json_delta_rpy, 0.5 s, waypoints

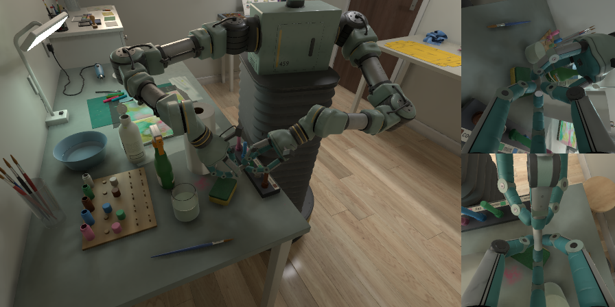R 430 -290 117, 0 53 -85, 87 -42 -27, 12, tips 0 -14 146, 13 6 146, -12 7 146. L 429 -246 139, 4 -86 -50, 12 -50 86, 9, tips 0 13 146, 11 -6 147, -11 -6 146. Base. Camera 970 -395 648, -75 14 -64, 18 98 0

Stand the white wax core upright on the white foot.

{"right": {"position": {"x": 0.1, "y": 0.0, "z": -0.3}, "rotation": {"roll": 0.1, "pitch": 0.0, "yaw": -0.1}, "grip": 0.20, "thumb": {"thumb_x": 0.0, "thumb_y": -10.0, "thumb_z": 0.6}, "index": {"index_x": 8.6, "index_y": 5.3, "index_z": 0.5}, "middle": {"middle_x": -8.1, "middle_y": 5.0, "middle_z": 0.3}}, "left": {"position": {"x": -0.2, "y": 0.2, "z": 0.4}, "grip": 0.00, "thumb": {"thumb_x": 0.0, "thumb_y": -7.6, "thumb_z": -3.9}, "index": {"index_x": -12.4, "index_y": 6.7, "index_z": -6.9}, "middle": {"middle_x": 11.2, "middle_y": 6.0, "middle_z": -6.1}}, "base": {"forward": 0.2, "left": 0.1, "turn_left": 0.0}}
